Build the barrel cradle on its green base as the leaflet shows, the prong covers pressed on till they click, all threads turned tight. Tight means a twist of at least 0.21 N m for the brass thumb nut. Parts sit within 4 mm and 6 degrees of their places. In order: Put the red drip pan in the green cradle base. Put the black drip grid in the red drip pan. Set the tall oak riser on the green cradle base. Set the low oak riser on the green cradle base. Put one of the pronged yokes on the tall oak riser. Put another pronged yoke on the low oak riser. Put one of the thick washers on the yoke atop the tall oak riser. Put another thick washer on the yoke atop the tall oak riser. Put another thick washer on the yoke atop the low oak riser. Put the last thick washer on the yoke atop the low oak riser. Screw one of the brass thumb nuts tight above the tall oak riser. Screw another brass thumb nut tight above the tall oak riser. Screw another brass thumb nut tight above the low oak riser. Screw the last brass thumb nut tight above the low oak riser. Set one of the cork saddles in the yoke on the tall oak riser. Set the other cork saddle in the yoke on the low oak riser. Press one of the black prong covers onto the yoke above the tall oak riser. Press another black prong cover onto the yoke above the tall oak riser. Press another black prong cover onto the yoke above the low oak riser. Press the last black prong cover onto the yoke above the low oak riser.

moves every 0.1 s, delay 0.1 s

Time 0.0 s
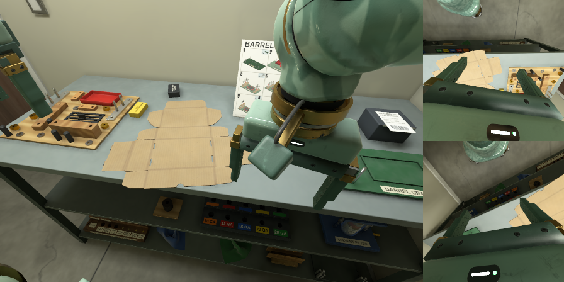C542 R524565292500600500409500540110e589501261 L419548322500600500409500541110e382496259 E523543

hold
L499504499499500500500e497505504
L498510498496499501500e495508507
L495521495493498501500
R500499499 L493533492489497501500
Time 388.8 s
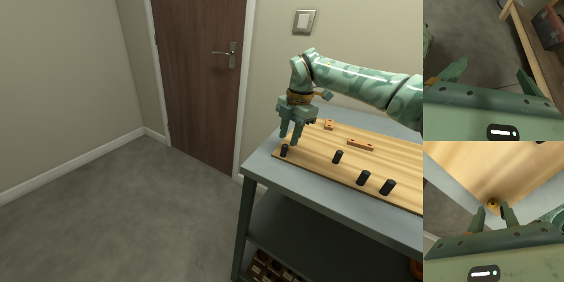C534 R560590376500600500538500407039e591537310 L431717144530551419418470451110e420617187 E486534

R500518500
R500512499
R500507499
hold
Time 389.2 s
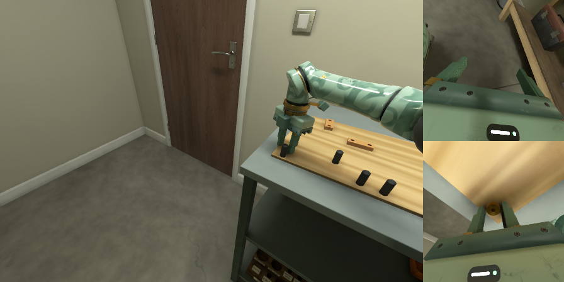C534 R560595376500600500538500407039e591540310 L431717144529551419418470451110e420617187 E486534

R500501500
hold
hold
R500499500500500500462
hold
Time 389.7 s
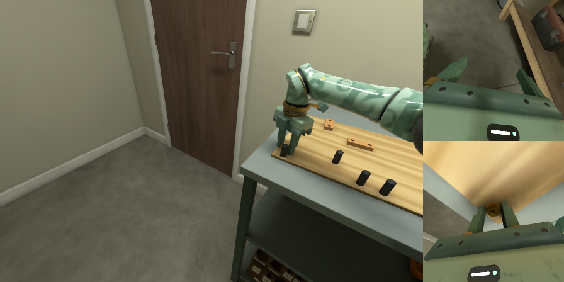C534 R560596376500600500538500407033e591540311 L430717144529551419418470451110e420617187 E486534

hold
R500499499
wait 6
R500498500
R500491499
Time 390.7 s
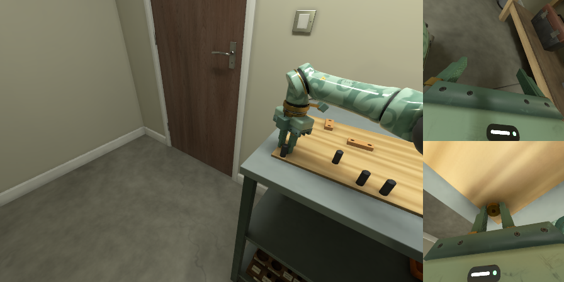C534 R560595376500600500538500407027e591540310 L430717144529551419418470451110e420617187 E486534

R500480499
R500461499
R500445500
R500436500
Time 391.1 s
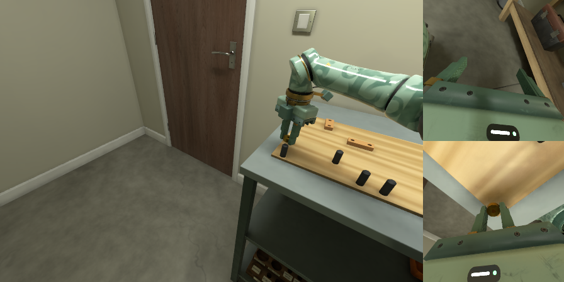C534 R560581376499600501538501407027e590533310 L430717144529551419418470451110e420617187 E486534

R500433499
R500431499
R500432499
R503436498500498499500
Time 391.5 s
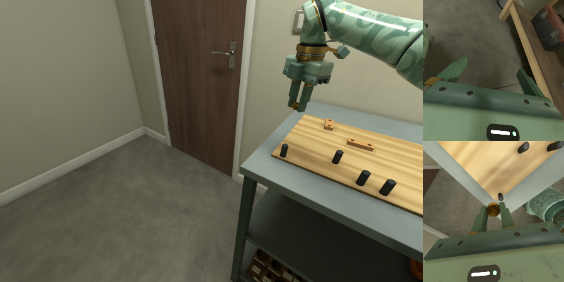C534 R560552376499600500538501407027e580517309 L430717144529551419418470451110e420617187 E486534

R508443496500493499500
R519456492500485500500
R529470489500478500500
R541485485500470500500
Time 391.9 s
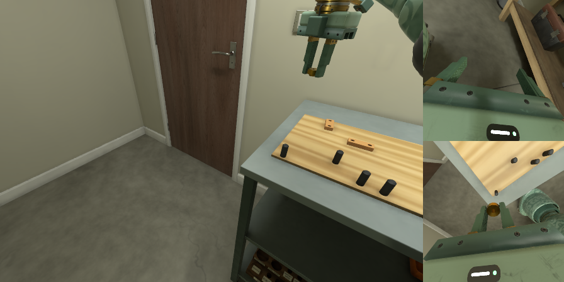C534 R567533373500600501555501417027e572508307 L431717144530551419418470451110e420617187 E486534

R547494481500464500500
R551498479500461500500
R550499479500461500500
R549499480500461500500
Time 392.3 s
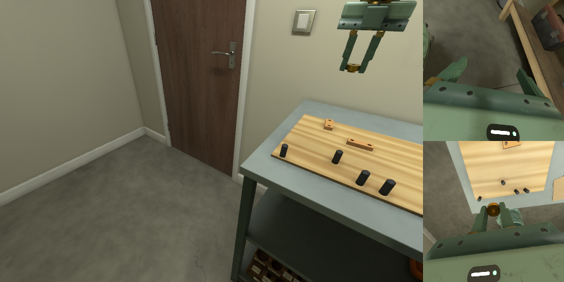C534 R588532365500600501591501458027e592505298 L430717144530551419418470451110e420617187 E486534

R550499480499461500500
R551499480499461500500e526504483
R550499480500461499500e526506484
R550499480500460499500e522505485
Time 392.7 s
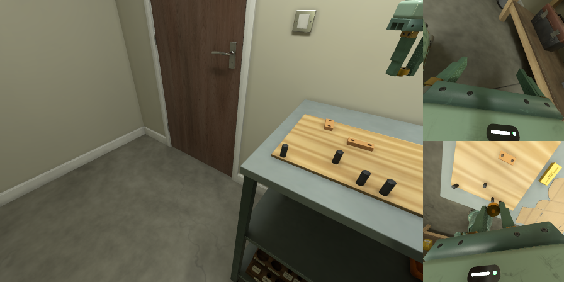C534 R609532357500600501599500513027e605506290 L430717144529551419418470451110e420617187 E486534

R549498480500461500500e517503487
R544498482500465500500e512503491
R537499485500470499500e508502494
R526499489499479499500
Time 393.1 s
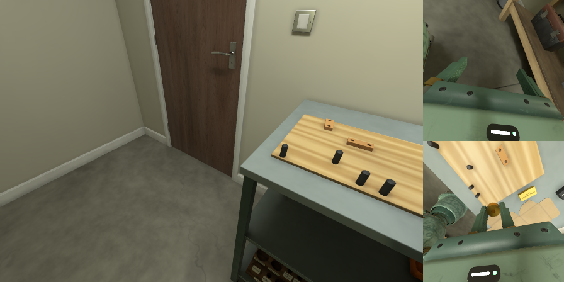C534 R628531349499600501580500560027e610507285 L430717144529551419418470451110e419617187 E486534

R515498493500487499500
R507498497500493499500
hold
hold
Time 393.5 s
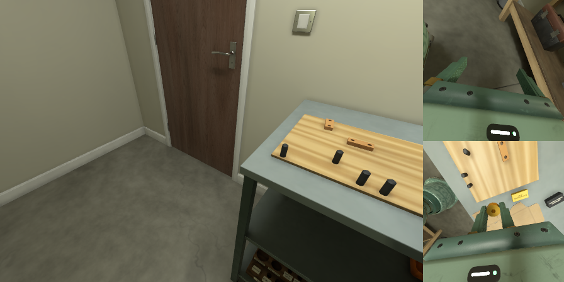C534 R632531347500600501572499570027e610507285 L430717144529551419418470451110e419617187 E486534

hold
hold
B500498498
B500493495
R501500499 B500487490
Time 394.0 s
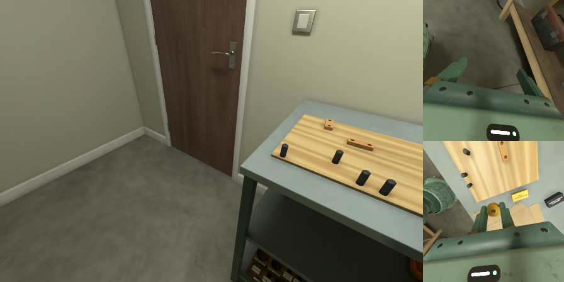C534 R632531347501600501572499570027e612507285 L431717144530551419418470451110e420617187 E486534

B500482486
B500478482
B500473479
B500468475
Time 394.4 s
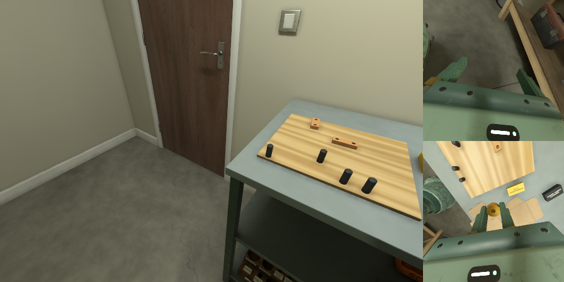C534 R632531347500600501572499570027e613507284 L431717144530551419418470451110e421617188 E486534

B500463471
B500460468
B500456465
B500452463
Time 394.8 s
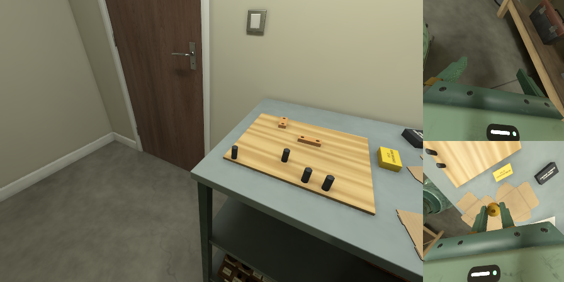C534 R632531347500600501572499570027e614507284 L430717144530551419418470451110e422617189 E486534

B500448460
B499446457
B499443455
B499441454
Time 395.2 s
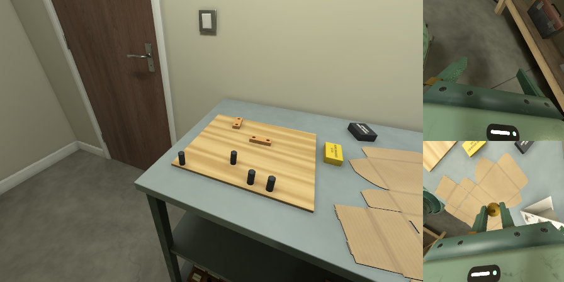C534 R632531347500600501572499570027e615507284 L431717144530551419418470451110e422617189 E486534

B499439452
B499438450
B499437450
B498436450
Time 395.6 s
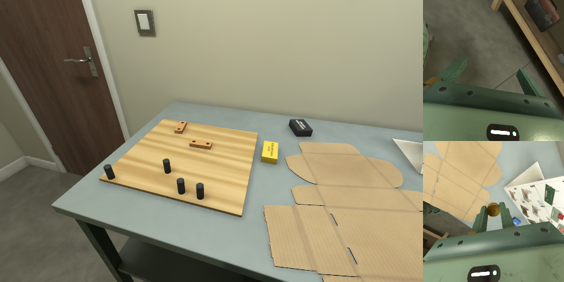C534 R632531347500600501572499570027e615507284 L430717144529551419418470451110e423617189 E486534

B498435450
B499436449
B499437450
B499438451
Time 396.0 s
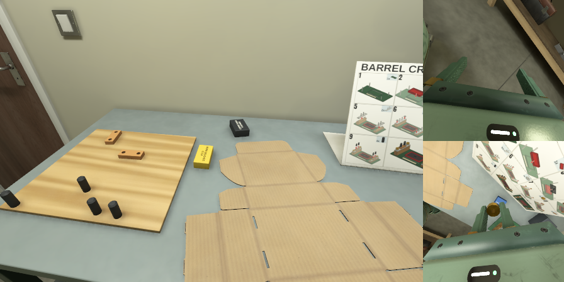C534 R632531347500600501572499570027e615507284 L430717144529551419418470451110e422617189 E486534

B499439452
B499441453
B499444456
B499446458
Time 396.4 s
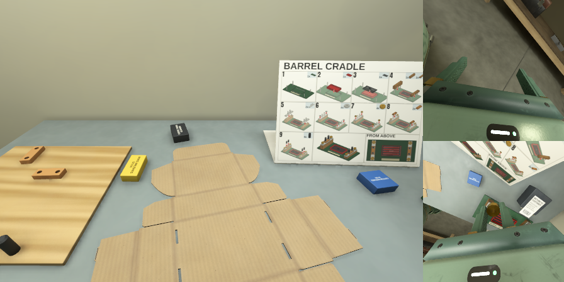C534 R632531347500600501572499570027e615507284 L430717144529551419418469451110e422617189 E486534

B499449460
B500452462
B500457466
B500461469
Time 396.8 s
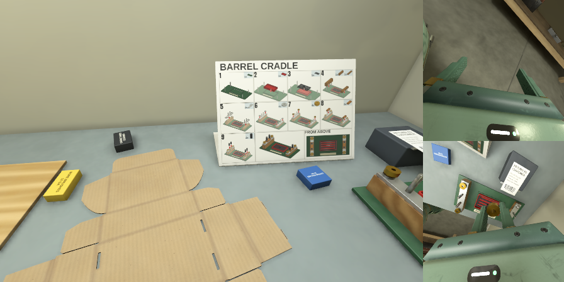C534 R632531347500600501572499570027e613507284 L430717144529551419418469451110e421617188 E486534

B500465472
B500469476
B500474480
B500479483
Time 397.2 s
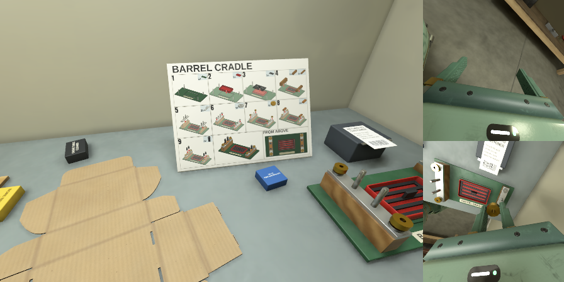C534 R632531347500600501572499570027e612507284 L430717144529551419418469451110e420617188 E486534

B500484487
B500488491
hold
hold
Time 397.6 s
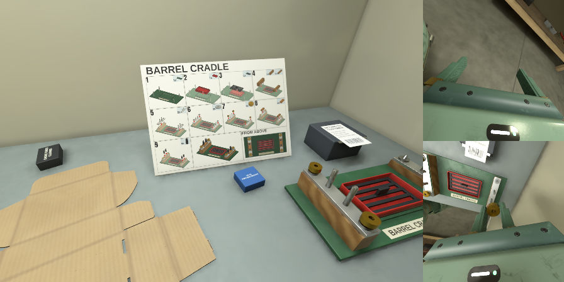C534 R632531347500600501572499570027e610507285 L430717144529551419418469451110e419617187 E486534

hold
hold
hold
R500509501
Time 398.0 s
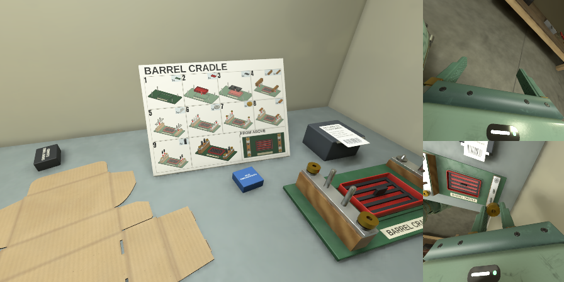C534 R632531347500600501572499570027e611507285 L430717144529551419418470451110e419617187 E486534

R499521502
R500540505e524531494
R500556507500499500500e526540494
R501566508
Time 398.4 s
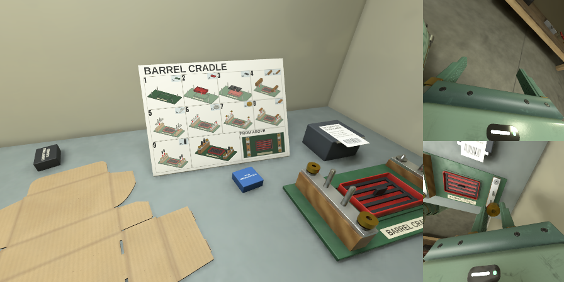C534 R632543349501600501572499570027e619518283 L431717144530551419418470451110e420617187 E486534

R499568509
R499562508501499501500
R500554507
R500539504
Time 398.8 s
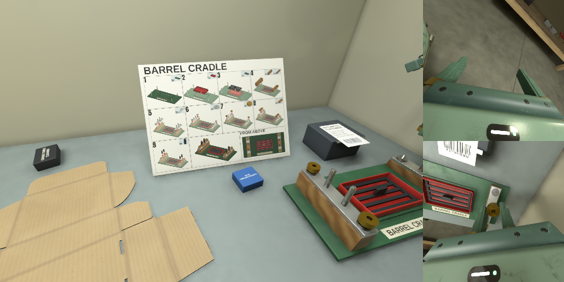C534 R632570352500600501571499571027e624532282 L430717144529551419418470451110e419617186 E486534

R500524503
R500510501
hold
hold
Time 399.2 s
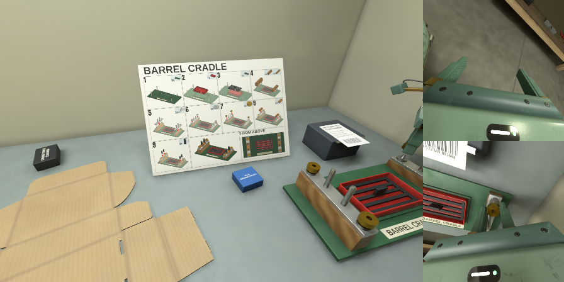C534 R632580354500600501571499571027e625534281 L430717144529551419418470451110e419617187 E486534

hold
hold
R499500500
hold
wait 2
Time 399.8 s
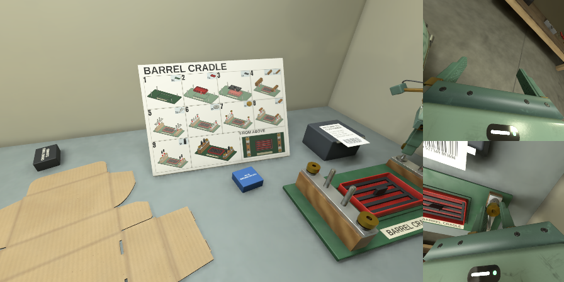C534 R632580354500600501571499571027e625534282 L431717144529551419418470451110e419617187 E486534

R501500499
R501502500
R502504500
R501505500
R501505499
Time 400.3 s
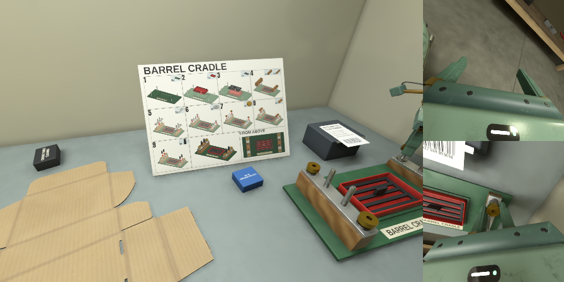C534 R632581354500600501571499571027e625535282 L431717144529551419418470451110e419617187 E486534

R501505499
R501505500
R500506500
R500506500
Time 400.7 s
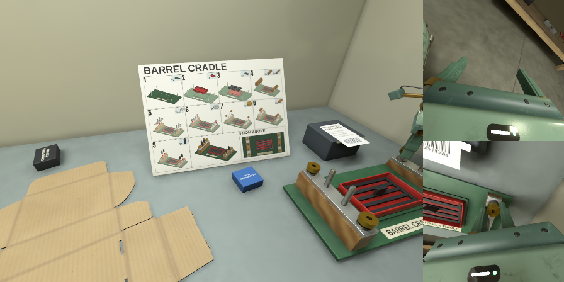C534 R632584354500600501571499571027e625536282 L430717144529551419418470451110e419617187 E486534

R500504499
hold
hold
R500501499500522500500
R500501500500545500500
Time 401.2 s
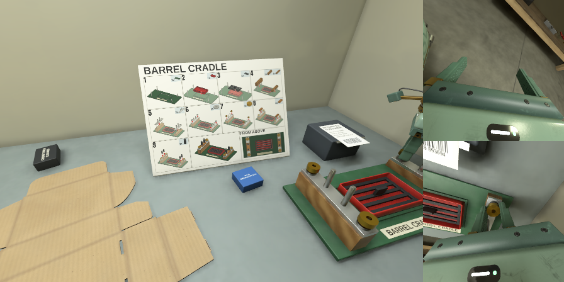C534 R633585354500600501573499568027e625536282 L430717144529551419418470451110e419617187 E486534

R500501500500554501500
R500501500500555500500
R500501500500556500500
R500501500500556500500
